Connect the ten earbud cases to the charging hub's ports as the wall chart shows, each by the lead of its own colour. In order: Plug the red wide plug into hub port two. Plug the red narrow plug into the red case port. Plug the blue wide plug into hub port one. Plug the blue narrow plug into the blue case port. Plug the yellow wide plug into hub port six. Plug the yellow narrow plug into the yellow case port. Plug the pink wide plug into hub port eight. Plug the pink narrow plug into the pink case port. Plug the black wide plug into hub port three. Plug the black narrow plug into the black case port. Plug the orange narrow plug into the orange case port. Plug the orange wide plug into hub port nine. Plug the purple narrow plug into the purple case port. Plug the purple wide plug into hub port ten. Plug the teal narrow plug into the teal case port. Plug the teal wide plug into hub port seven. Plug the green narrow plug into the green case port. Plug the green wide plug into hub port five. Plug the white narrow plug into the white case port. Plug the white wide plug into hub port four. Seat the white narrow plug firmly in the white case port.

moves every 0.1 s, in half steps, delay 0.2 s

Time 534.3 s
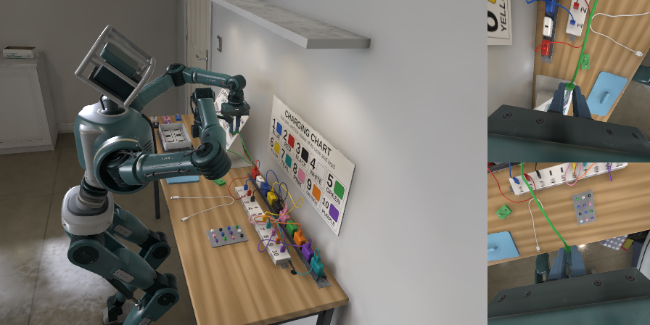C529 R476659535504600497531496405011e485621465 L499671618500600500405500469016e434622655

R518510480500494500500 L505512469497500499500
R539520456500488500500e484522449 L510528434495500499500
R558530433501478502500e470528425 L515544399489500497500
R567534421501466502500e464538419 L518550381483500494500
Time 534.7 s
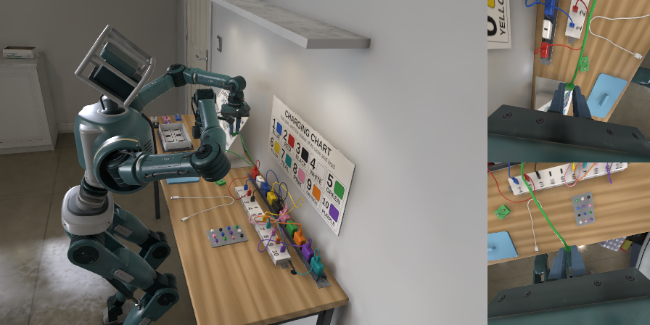C529 R479661531504600497535496406011e483624460 L500674612500600498405500469016e436623653

R574536417501458502500 L519556373477500493500
R578538415501452502500 L519558371473500490500
R576538416499448503500 L521560370469500490500
R575536414498444501500 L522560371465500488500
